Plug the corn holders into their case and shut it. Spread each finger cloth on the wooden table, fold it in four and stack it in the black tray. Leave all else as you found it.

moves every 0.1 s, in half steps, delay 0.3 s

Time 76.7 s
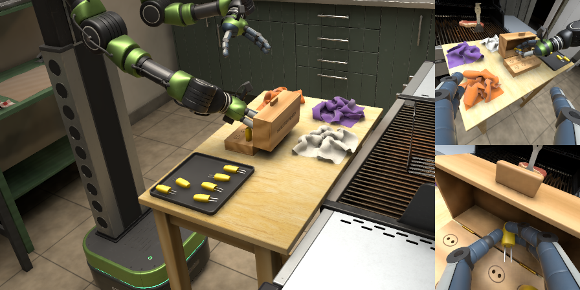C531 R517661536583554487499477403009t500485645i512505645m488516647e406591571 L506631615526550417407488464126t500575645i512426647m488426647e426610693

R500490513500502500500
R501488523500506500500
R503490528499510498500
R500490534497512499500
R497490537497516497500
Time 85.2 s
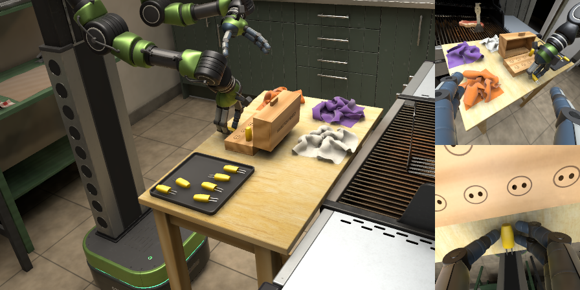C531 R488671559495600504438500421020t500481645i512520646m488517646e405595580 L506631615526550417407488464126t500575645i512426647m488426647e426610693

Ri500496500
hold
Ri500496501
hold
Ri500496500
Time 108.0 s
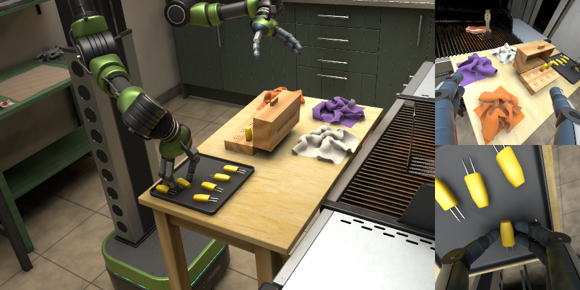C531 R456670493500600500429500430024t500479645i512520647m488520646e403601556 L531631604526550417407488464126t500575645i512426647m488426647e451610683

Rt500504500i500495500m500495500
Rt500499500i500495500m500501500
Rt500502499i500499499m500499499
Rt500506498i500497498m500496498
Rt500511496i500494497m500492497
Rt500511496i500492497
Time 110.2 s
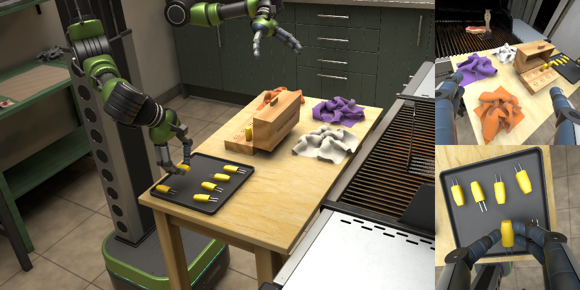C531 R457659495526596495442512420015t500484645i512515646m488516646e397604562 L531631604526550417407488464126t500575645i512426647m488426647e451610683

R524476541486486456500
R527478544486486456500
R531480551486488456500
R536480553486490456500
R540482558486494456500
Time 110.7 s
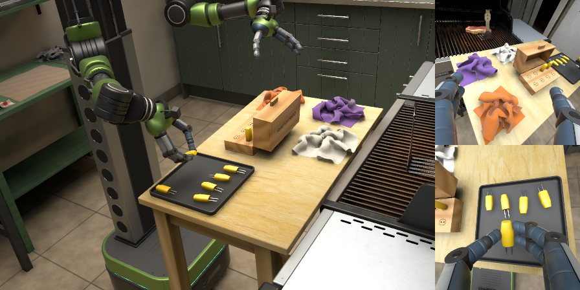C531 R462654502554583491456519412015t500484645i512515646m488516646e392607571 L531631604526550417407488464126t500575645i512426647m488426647e451610683

R544484563486496456500
R548486569484498457500
R553488573484500457500
R557488578481502456500
R563490582481504456500
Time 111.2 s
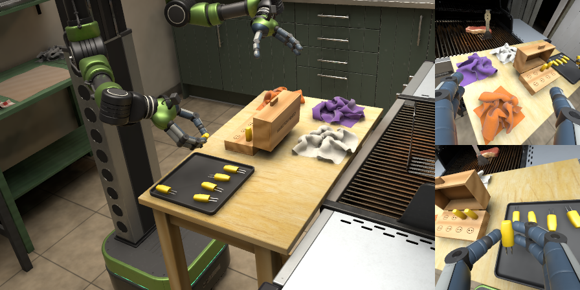C531 R471650513578562487467521408015t500484645i512515646m488516646e388609582 L531631604526550417407488464126t500575645i512426647m488426647e451610683

R569494587482508458500
R571498588481512460500
R576502591479518463500
R580506590478522465500
R583512586475526470500
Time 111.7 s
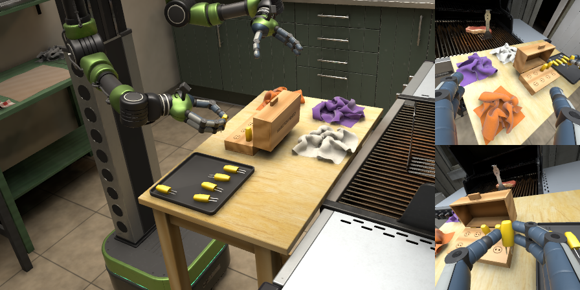C531 R485647529592533478471518406015t500484645i512515646m488516646e383610594 L531631604526550417407488464126t500575645i512426647m488426647e451610683

R583518578474528477500
R576524564472530486500
R566528546473528494500
R549528528477524499500
R533526512482516504500
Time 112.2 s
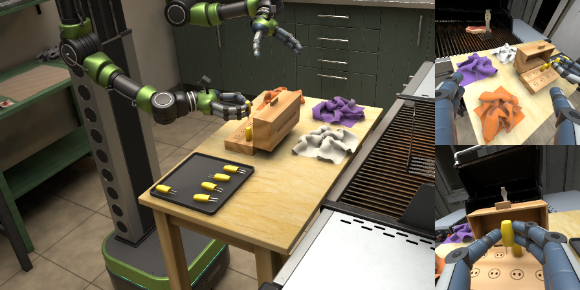C531 R504649547590505456456508411015t500484645i512515646m488516646e379610595 L531631604526550417407488464126t500575645i512426647m488426647e451610683

R518524505490510503500i500493498m500491497
R507520502
R501514502
hold
hold
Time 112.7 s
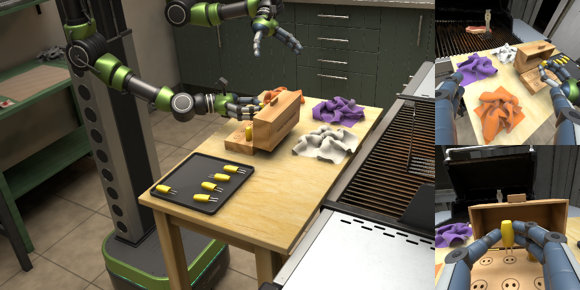C531 R511654550584500446446498416015t500484645i512515646m488516646e384610592 L531631604526550417407488464126t500575645i512426647m488426647e451610683

hold
hold
R498500501
R497502499
R497504499
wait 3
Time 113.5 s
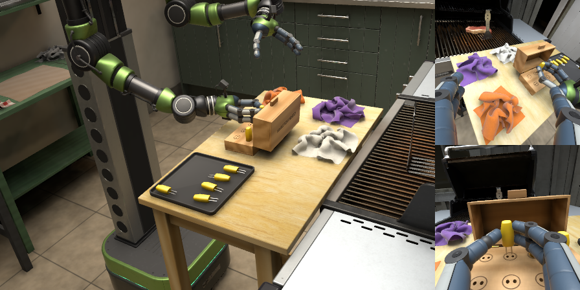C531 R511656550584500445445498416015t500484645i512515646m488516646e386610592 L531631604526550417407488464126t500575645i512426647m488426647e451610683

R498500501
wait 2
R498502501
hold
R498504501
hold
R498504501
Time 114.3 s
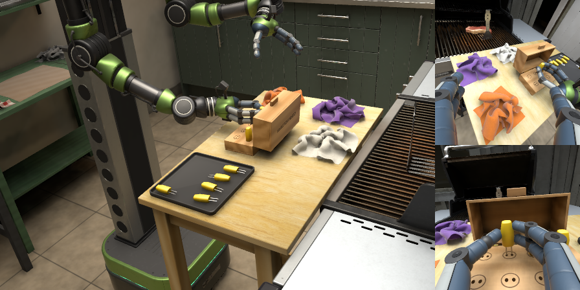C531 R511657550584500445445498416015t500484645i512515646m488516646e386610591 L531631604526550417407488464126t500575645i512426647m488426647e451610683

R498506501
R498510501
R496510501
R496510501
R498510501
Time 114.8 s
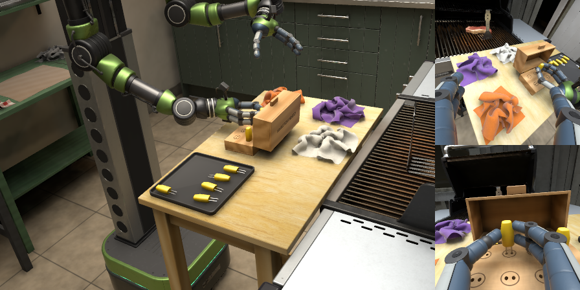C531 R511658550584500445445498416015t500484645i512515646m488516646e387610591 L531631604526550417407488464126t500575645i512426647m488426647e451610683

R498510501
R498508501
R498506501
hold
hold
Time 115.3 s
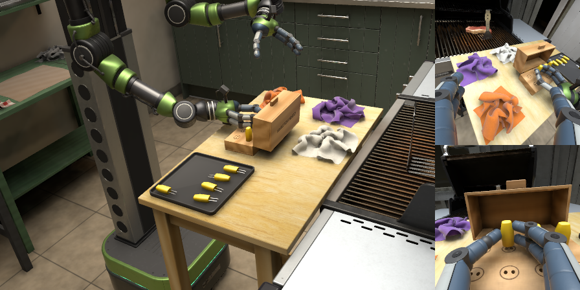C531 R511660550584500445445498416015t500484645i512515646m488516646e388610591 L531631604526550417407488464126t500575645i512426647m488426647e451610683

hold
Rt500504499i500496499m500495498
Rt500499500i500499500m500499500
Rt500499500i500502500m500502500
Rt500498500i500503500m500503500
Rm500503500
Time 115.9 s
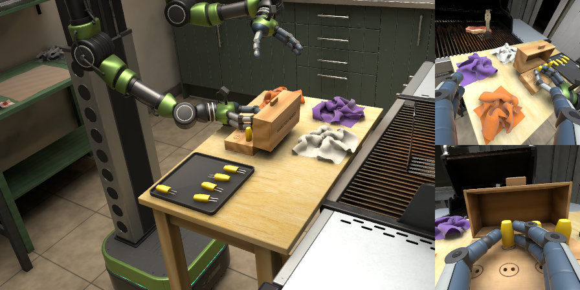C531 R511661550584500445445498416015t500483645i512515646m488516646e389610590 L531631604526550417407488464126t500575645i512426647m488426647e451610683

hold
Rt500499500i500502500m500502500
hold
hold
hold
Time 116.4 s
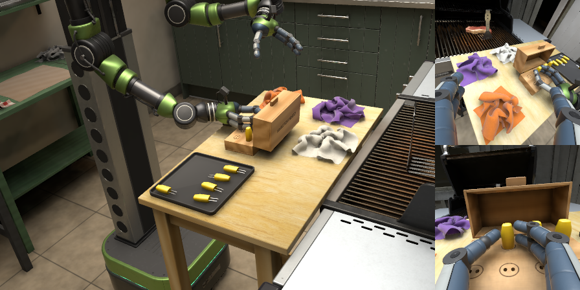C531 R511661550584500445445498416020t500481645i512518647m488519647e389610590 L531631604526550417407488464126t500575645i512426647m488426647e451610683

hold
R488498508
R479496513
R469492521
R465486522498500501500t500499500
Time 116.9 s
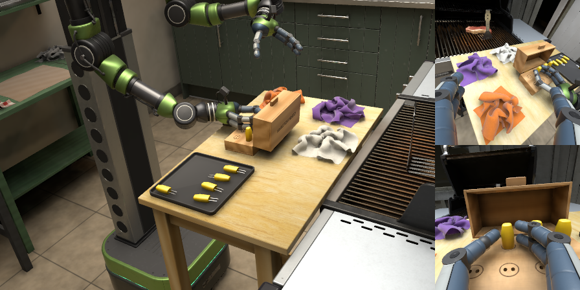C531 R511661550584500445445498416022t500480645i512519647m488520647e389610590 L531631604526550417407488464126t500575645i512426647m488426647e451610683

R461482523494496502500i500501500
R463480521490492503500
R473486513
R485492507494496500500
hold
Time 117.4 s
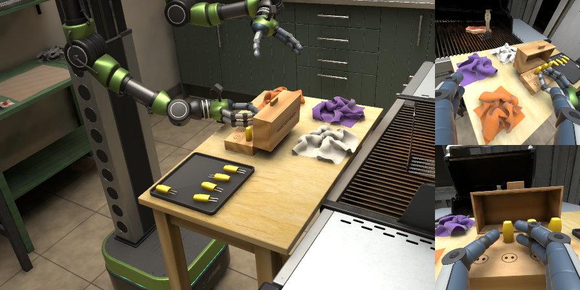C531 R505659553584500446446497416023t500479645i512520647m488520647e382610593 L531631604526550417407488464126t500575645i512426647m488426647e451610683

hold
R498498501500500500500
hold
hold
hold
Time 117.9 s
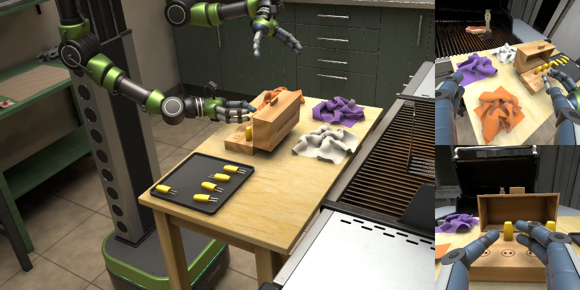C531 R502658555586499448448493415024t500479645i512520647m488520647e378610595 L531631604526550417407488464126t500575645i512426647m488426647e451610683

R493496498489490504500
R486492496475480506500
R480490492465474509500
R475490489464472512500
R472490484462470512500
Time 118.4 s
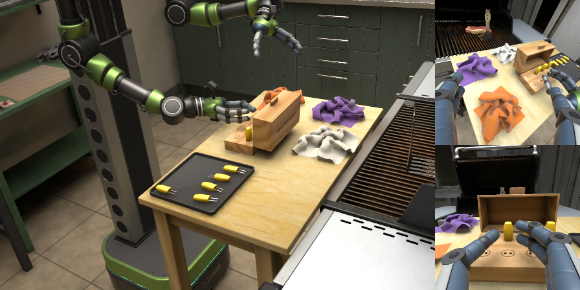C531 R502657555586499449450492414024t500479645i512520647m488520647e378610595 L531631604526550417407488464126t500575645i512426647m488426647e451610683

R470492480463470514500
R468494475463470514500
R467494471463470514500
R464494468463470514500
R463492464463470514500
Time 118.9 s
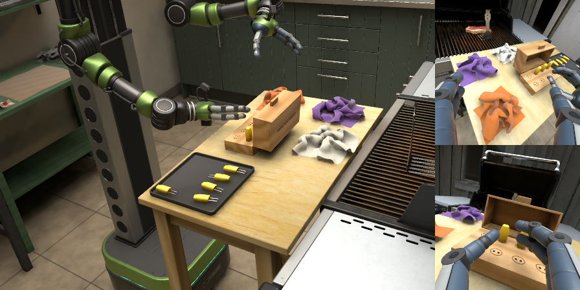C531 R498655553595495469469466411024t500479645i512520647m488520647e377610597 L531631604526550417407488464126t500575645i512426647m488426647e451610683

R462492460465470514500
R461492458465470514500
R458494457465470516500
R458494455463470516500
R458494450463470516500
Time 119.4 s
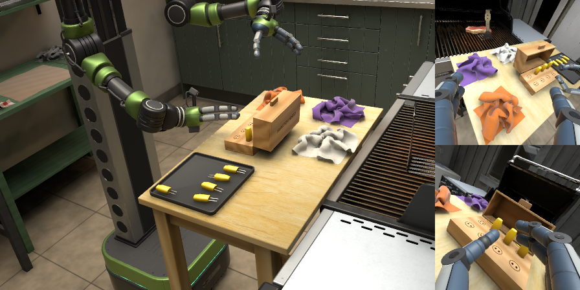C531 R491654547600499492493441420024t500479645i512520647m488520647e380610596 L531631604526550417407488464126t500575645i512426647m488426647e451610683

R458494450463470516500
R458494449464470518500
R458492449464470518500
R457494447466470518500
R457494447466470518500
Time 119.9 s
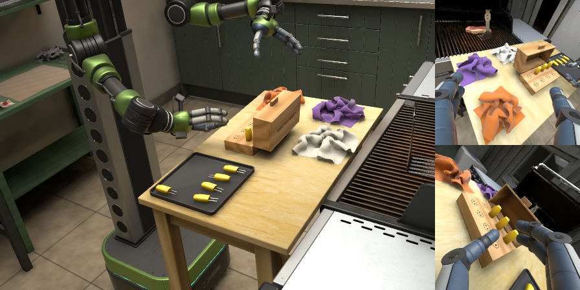C531 R482654538599511512516423439024t500479645i512520647m488520647e385610590 L531631604526550417407488464126t500575645i512426647m488426647e451610683

R457496447466470519500
R457498447464470520500
R459498446465470522500
R459498446465472522500
R459498446467472521500
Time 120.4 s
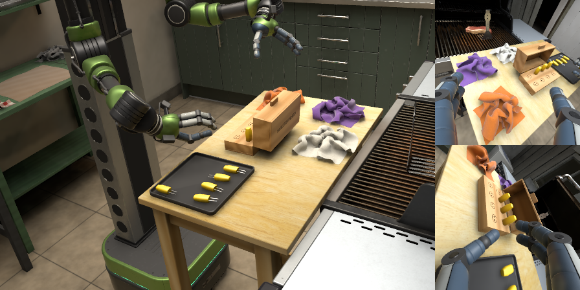C531 R473653527592529528537414466024t500479645i512520647m488520647e390609581 L531631604526550417407488464126t500575645i512426647m488426647e451610683

R459500446467472521500
R460500448466470524500
R460502448466470526500
R462502449466472526500
R463504451468472525500
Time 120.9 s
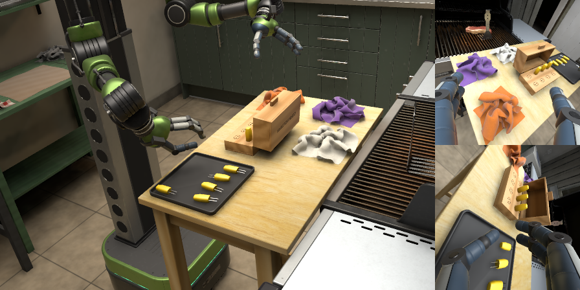C531 R464654515579550536554416496024t500479645i512520647m488520647e393607573 L531631604526550417407488464126t500575645i512426647m488426647e451610683

R464504453468472525500
R466506454466472526500
R467506458467472528500
R470508459467474528500
R470508461467474528500
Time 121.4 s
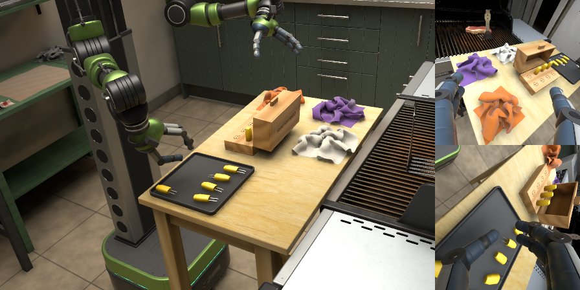C531 R456655504560571537566430527024t500479645i512520647m488520647e396605567 L531631604526550417407488464126t500575645i512426647m488426647e451610683

R474510464467474528500
R475510468470474529500
R478512471470474529500
R482514477468476531500
R485516480468476531500
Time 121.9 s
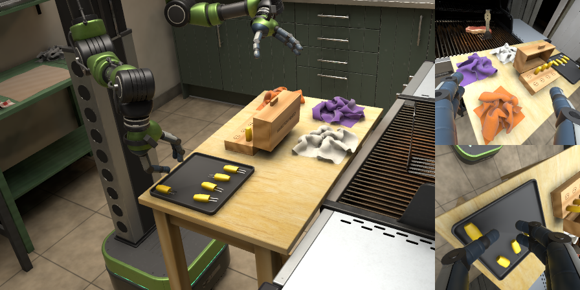C531 R449658495536590527569455557024t500479645i512520647m488520647e399605565 L531631604526550417407488464126t500575645i512426647m488426647e451610683

R489518485470478531500
R491518490471478528500
R494516496476482525500
R497512499481486519500
R498508501487492513500
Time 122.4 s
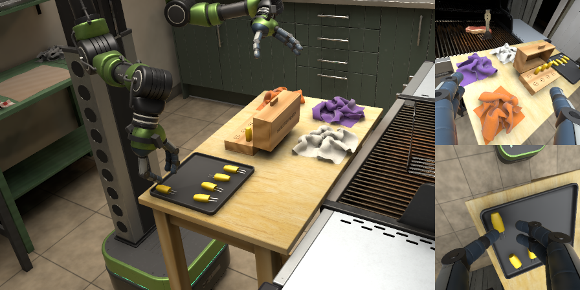C531 R445661489514598512565482574024t500479645i512520647m488520647e401605568 L531631604526550417407488464126t500575645i512426647m488426647e451610683

hold
hold
hold
hold
R498502501t500504500i500495500m500495500
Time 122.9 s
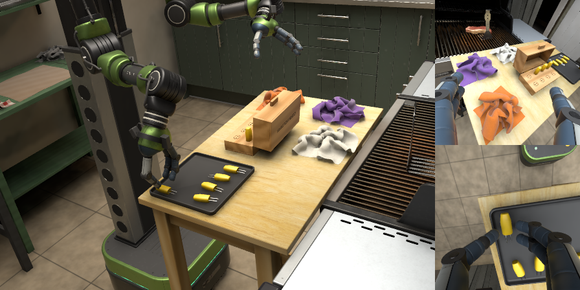C531 R444664488500600500559500581024t500479645i512520647m488520647e401606570 L531631604526550417407488464126t500575645i512426647m488426647e451610683

R498506501500498500500
R498508501t500501500i500499500m500499500
R498508501500496500500t500505499i500496499m500496499
R496510501t500501500i500498500m500498500
R497510503t500505499i500495499m500495499
R497510503t500499501i500500501m500501501
